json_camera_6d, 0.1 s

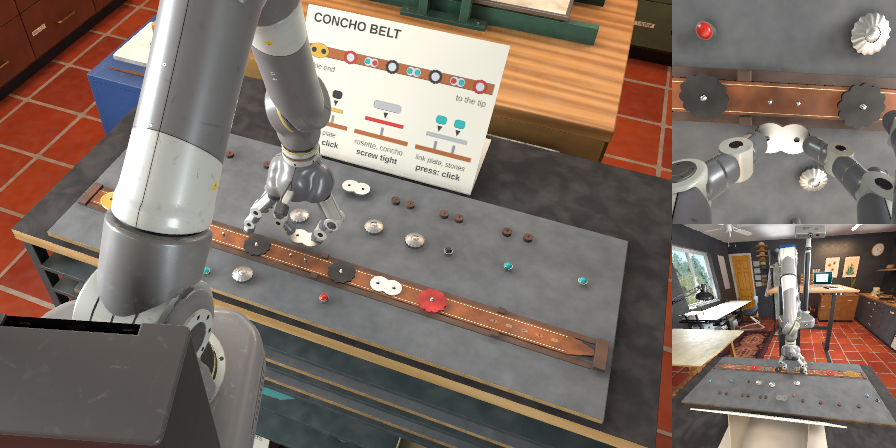R -59 9 1220, -1 69 73, -93 -27 25, 32, tips 0 -28 176, 30 97 176, 0 28 179, -30 94 176. Base. Camera 958, 1 -69 -73
{"arm": {"position": [-0.059, 0.009, 1.220], "rotation": [-0.370, 0.673, -0.640, -0.929, -0.272, 0.251], "gripper": 0.032, "thumb": [0.000, -0.028, 0.176], "index": [0.030, 0.097, 0.176], "middle": [0.000, 0.028, 0.179], "ring": [-0.030, 0.094, 0.176]}, "base": [0.000, 0.000, 0.000]}

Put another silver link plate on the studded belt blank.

{"arm": {"position": [-0.065, 0.023, 1.212], "rotation": [-0.374, 0.671, -0.640, -0.927, -0.275, 0.253], "gripper": 0.018, "thumb": [0.000, -0.022, 0.174], "index": [0.030, 0.097, 0.176], "middle": [0.000, 0.017, 0.176], "ring": [-0.030, 0.094, 0.176]}, "base": [0.000, 0.000, 0.000]}
